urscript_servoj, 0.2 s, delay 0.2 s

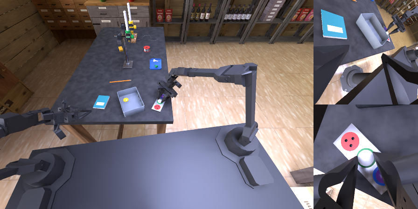R joints 36 29 88 32 61 82, 391 -109 27, -21 42 -88, 88 48 2, 31. L joints 11 -31 156 81 38 101, 293 297 120, 46 -71 -52, -60 -69 41, 66. Camera -132 -10 650, 62 -8 -78, -14 -99 0
servoj([0.6354, 0.5029, 1.5436, 0.5569, 1.0712, 1.4368]) # right
rq_move(137) # right
servoj([0.1915, -0.5483, 2.7247, 1.4187, 0.6698, 1.7634]) # left
rq_move(0) # left

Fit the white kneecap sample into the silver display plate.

servoj([0.6359, 0.5085, 1.5436, 0.5569, 1.0665, 1.4363]) # right
rq_move(154) # right
